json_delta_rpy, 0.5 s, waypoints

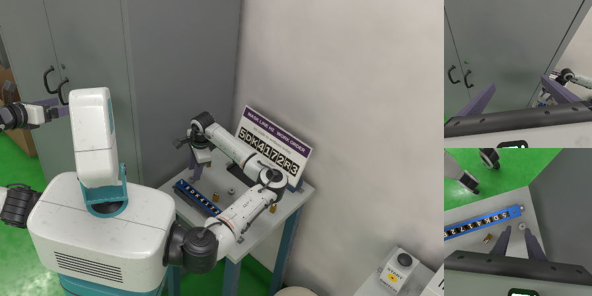R 513 -98 76, 6 12 -99, 83 55 11, 38. L 392 257 404, 85 -38 -37, -26 -90 34, 128. Base. Camera -614 -406 1405, 68 13 -72, 24 -97 5

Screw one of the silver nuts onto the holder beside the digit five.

{"right": {"position": {"x": 16.6, "y": 11.9, "z": -15.7}, "rotation": {"roll": -6.8, "pitch": 3.2, "yaw": 10.7}}, "left": {"position": {"x": -0.2, "y": -0.2, "z": 0.1}, "rotation": {"roll": -0.1, "pitch": 0.0, "yaw": -0.1}}, "base": {"forward": -0.2, "left": 0.0, "turn_left": 0.0}}
